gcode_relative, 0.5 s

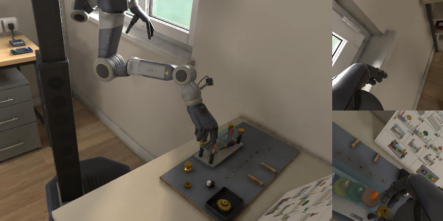R 307 -524 92, 0 1 -100, 28 -96 -1, 21, tips 14 29 124, 24 65 125, 6 65 125, -10 40 64, -21 40 58. L 315 178 252, -16 6 -98, -92 34 17, 96, tips 15 12 123, 21 -106 124, 4 -106 125, -13 -107 122, -28 -104 102. Base. Camera -163 -1141 671, 39 76 -53, 91 -41 8

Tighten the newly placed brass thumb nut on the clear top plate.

T1 G91 G1 X-0.9 Y0.8 Z-1.0 A0.0 B0.3 C-11.2 S0.6
T1 M100 (thumb) 2.4 14.5 -3.9
T1 M100 (index) -0.5 -6.9 -1.6
T1 M100 (middle) 0.0 -5.2 -2.0
T1 M100 (ring) 0.6 -0.1 -5.1
T1 M100 (little) 0.7 1.2 -3.6
